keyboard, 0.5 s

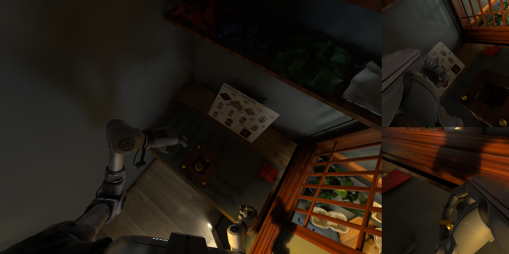R 355 964 -166, 14 77 63, 96 4 -27, 5, tips 16 30 108, 22 57 109, 5 44 67, -11 40 59, -27 38 55. L -66 556 124, 17 98 -7, -91 13 -40, 63, tips 15 -7 124, 24 -86 126, 5 -86 126, -11 -40 66, -27 -38 59. Base. Camera 1023, 0 93 36, 100 0 0

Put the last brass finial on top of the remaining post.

R> a3 r18 w40 i12 e36 j17 x5 middle 0 1 -2 ring 0 1 -1 little 0 1 -2
